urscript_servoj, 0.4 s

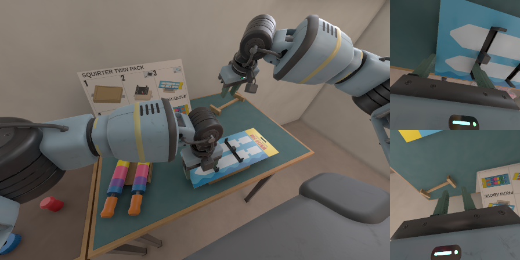R joints 131 57 -83 104 -102 89 -133, 588 -321 207, 41 -6 -91, 2 100 -6, 30. L joints 125 -9 -99 86 -86 81 94, 409 -133 47, 0 0 -100, 0 -100 0, 87. Torso joints 323. Base. Head -22 45. Camera 216 -31 464, 65 -27 -71, -38 -93 0
servoj([2.2886, 0.9901, -1.4527, 1.8204, -1.7850, 1.5451, -2.3188]) # right
rq_move(185) # right
servoj([2.1888, -0.1542, -1.7342, 1.4993, -1.5066, 1.4057, 1.6436]) # left
rq_move(54) # left
set_torso([0.323])
set_base([0.000, 0.000, 0.0000])
set_head([-0.3897, 0.7897])

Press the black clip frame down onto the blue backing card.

servoj([2.1853, -0.1547, -1.7378, 1.4988, -1.5106, 1.4017, 1.6442]) # left
rq_move(40) # left
